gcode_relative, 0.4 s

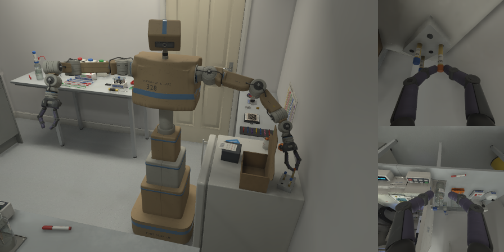R 534 -485 298, 50 0 -87, 0 100 -1, 29, tips 0 -23 146, 0 23 146. L 307 820 99, 51 32 -80, -54 84 0, 8, tips 0 12 145, 0 -13 146. Base. Camera 1540 442 991, -86 -16 -49, -20 98 4

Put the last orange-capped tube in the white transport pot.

T2 G91 G1 X-21.1 Y-8.1 Z66.1 A-2.2 B1.4 C4.8 S0.0
